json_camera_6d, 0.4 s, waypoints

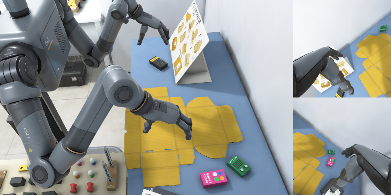R 57 91 729, 8 69 72, 100 -7 -4, 96, tips 17 -13 122, 29 106 123, 6 107 125, -18 107 121. L 28 -245 1086, 8 69 72, -100 7 4, 96, tips 17 13 122, 29 -106 123, 6 -107 125, -18 -107 121. Base. Camera 932, -8 -68 -72
{"right": {"position": [0.057, 0.091, 0.729], "rotation": [-0.023, -0.725, 0.689, 0.997, -0.071, -0.040], "gripper": 0.096, "thumb": [0.017, -0.013, 0.122], "index": [0.029, 0.106, 0.123], "middle": [0.006, 0.107, 0.125], "ring": [-0.018, 0.107, 0.121]}, "left": {"position": [0.028, -0.245, 1.086], "rotation": [0.024, 0.725, -0.688, -0.997, 0.071, 0.040], "gripper": 0.096, "thumb": [0.017, 0.013, 0.122], "index": [0.029, -0.106, 0.123], "middle": [0.006, -0.107, 0.125], "ring": [-0.018, -0.107, 0.121]}, "base": [0.000, 0.000, 0.000]}

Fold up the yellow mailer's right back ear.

{"right": {"position": [0.055, 0.092, 0.728], "rotation": [-0.023, -0.725, 0.688, 0.997, -0.071, -0.041], "gripper": 0.096, "thumb": [0.017, -0.013, 0.122], "index": [0.029, 0.106, 0.124], "middle": [0.006, 0.107, 0.125], "ring": [-0.018, 0.107, 0.121]}, "left": {"position": [0.027, -0.244, 1.085], "rotation": [0.024, 0.725, -0.688, -0.997, 0.071, 0.041], "gripper": 0.096, "thumb": [0.017, 0.013, 0.122], "index": [0.029, -0.106, 0.123], "middle": [0.006, -0.107, 0.125], "ring": [-0.018, -0.107, 0.121]}, "base": [0.000, 0.000, 0.031]}
